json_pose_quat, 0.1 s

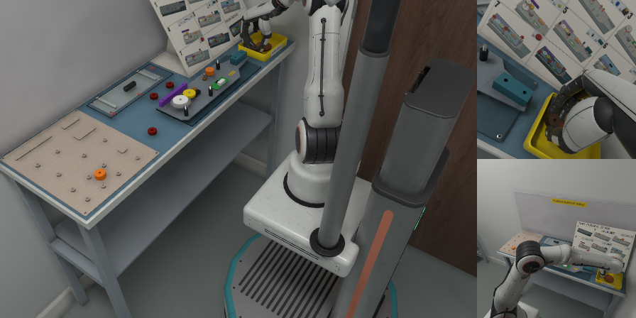R 529 -426 24, 0 0 -100, 100 -1 0, 18, tips 21 48 176, 34 88 177, 9 87 177, -15 61 79, -31 59 72. Base. Camera -232 810 872, 40 -59 -70, -83 -56 0
{"arm": {"position": [0.529, -0.426, 0.024], "rotation": [0.000, -0.711, -0.703, 0.001], "gripper": 0.018, "thumb": [0.021, 0.048, 0.176], "index": [0.034, 0.088, 0.177], "middle": [0.009, 0.087, 0.177], "ring": [-0.015, 0.061, 0.079], "little": [-0.031, 0.059, 0.072]}, "base": [0.000, 0.000, 0.000]}

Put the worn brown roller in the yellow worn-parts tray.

{"arm": {"position": [0.529, -0.426, 0.021], "rotation": [0.000, -0.711, -0.703, 0.002], "gripper": 0.003, "thumb": [0.024, 0.075, 0.166], "index": [0.031, 0.073, 0.172], "middle": [0.008, 0.076, 0.172], "ring": [-0.014, 0.060, 0.079], "little": [-0.030, 0.059, 0.073]}, "base": [0.000, 0.000, -0.001]}
